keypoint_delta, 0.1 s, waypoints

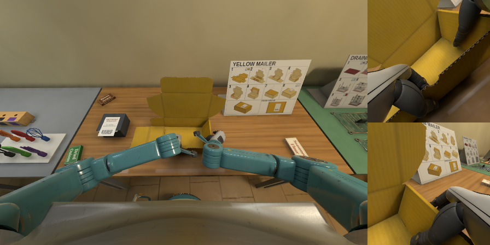R 135 564 310, -25 83 50, 88 -2 48, 44, tips 17 9 126, 20 86 129, 4 51 123. L -30 573 234, 1 98 -18, -1 -18 -98, 0, tips 16 -36 124, 21 -48 123, 5 -49 122. Base. Head 0 55. Camera 593, 0 82 58, 100 0 0

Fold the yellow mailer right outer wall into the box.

R502509500502499502494499499t497502500i500505499m500496498 L495509501499499497498499497t504470486i498515492m500505498 B500501500 E498500
